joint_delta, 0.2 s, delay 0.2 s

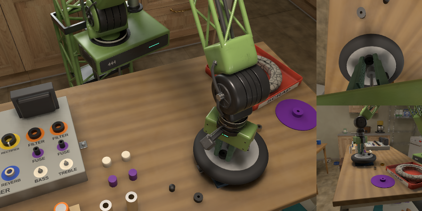R joints 7 34 105 0 40 -118, 816 -89 67, 0 0 -100, -93 -36 0, 21. Torso joints 567. Base. Camera 1106 -507 769, -55 40 -73, 58 81 0

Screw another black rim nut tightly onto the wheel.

R500500501499499889479 B500500500
